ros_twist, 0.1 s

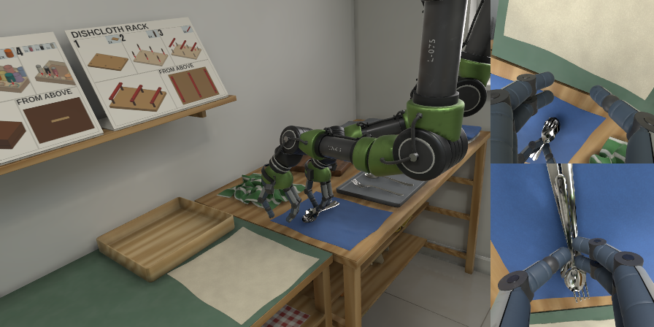R 512 10 40, 0 6 -100, -100 4 0, 1, tips 0 -10 145, 12 8 147, -12 9 147. L 495 211 104, 0 0 -100, 94 34 0, 39, tips 0 29 145, 12 -28 147, -12 -28 147. Base. Camera -179 923 635, 70 -62 -35, -69 -71 -12

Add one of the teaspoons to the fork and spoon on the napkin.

right_twist: {linear: {x: -0.002, y: -0.005, z: 0.000}, angular: {x: 0.00, y: 0.00, z: 0.00}}
right_gripper: {position: 0.000}
right_thumb: {thumb_x: 0.000, thumb_y: 0.000, thumb_z: 0.000}
right_index: {index_x: 0.000, index_y: 0.000, index_z: 0.000}
right_middle: {middle_x: 0.000, middle_y: 0.000, middle_z: 0.000}
left_twist: {linear: {x: 0.000, y: 0.000, z: 0.000}, angular: {x: 0.00, y: 0.00, z: 0.00}}
left_gripper: {position: 0.040}
left_thumb: {thumb_x: 0.000, thumb_y: 0.000, thumb_z: 0.000}
left_index: {index_x: 0.000, index_y: 0.000, index_z: 0.000}
left_middle: {middle_x: 0.000, middle_y: 0.000, middle_z: 0.000}
cmd_vel: {linear: {x: 0.000, y: 0.000}, angular: {z: 0.00}}
